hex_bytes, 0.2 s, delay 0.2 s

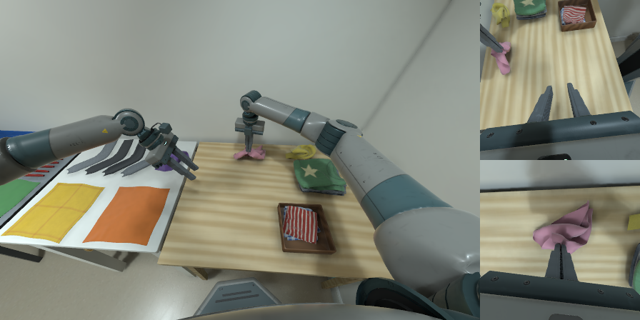R 45 565 607, 0 100 1, 97 0 -24, 3. L -179 479 385, 53 85 -3, -3 -2 -100, 36. Base. Camera 660, 0 73 68, 100 0 0

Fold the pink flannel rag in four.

7A481F6DC802818674F97800800800800800800B7D800800800
